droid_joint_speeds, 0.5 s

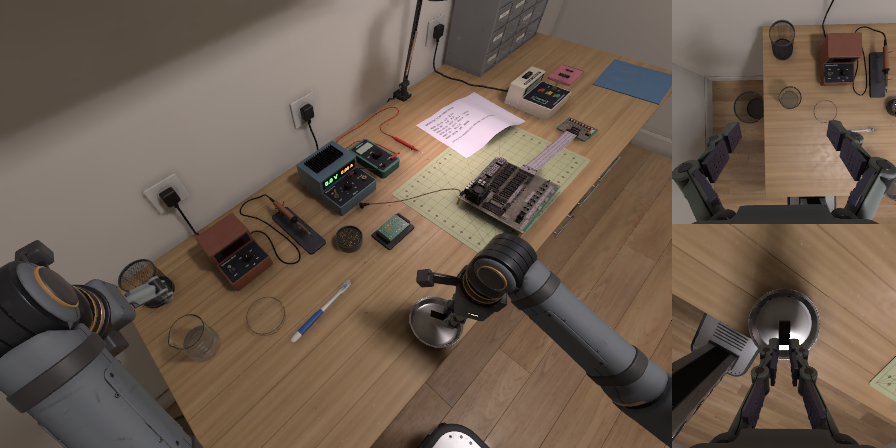R joints -17 1 125 5 -100 -30, 358 -203 71, 12 7 -99, 52 -85 0, 13. L joints 40 0 94 0 -109 0, 634 218 304, 42 0 -91, 0 -100 0, 106. Torso joints 749. Camera 292 88 730, 48 -35 -80, -68 -73 -9

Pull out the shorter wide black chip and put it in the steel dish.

[-0.03, 0.00, -0.12, 0.00, 0.15, -0.03, 0.92, 0.00, 0.00, 0.00, 0.00, 0.00, 0.00, 0.00, 0.000]
